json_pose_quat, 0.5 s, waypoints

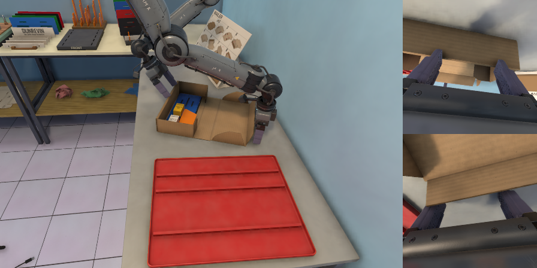R 505 -161 24, -1 0 -100, 19 98 0, 94. L 122 34 76, 59 -8 -81, 14 99 0, 94. Base. Camera 293 -921 657, -1 75 -66, 100 6 5
{"right": {"position": [0.505, -0.161, 0.024], "rotation": [0.003, -0.097, -0.995, 0.000], "gripper": 0.094}, "left": {"position": [0.122, 0.034, 0.076], "rotation": [0.311, 0.066, 0.948, -0.021], "gripper": 0.094}, "base": [0.000, 0.000, 0.000]}

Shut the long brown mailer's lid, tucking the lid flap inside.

{"right": {"position": [0.478, -0.157, 0.012], "rotation": [0.002, -0.096, -0.995, 0.001]}, "left": {"position": [0.122, 0.034, 0.067], "rotation": [0.308, 0.067, 0.949, -0.021]}}
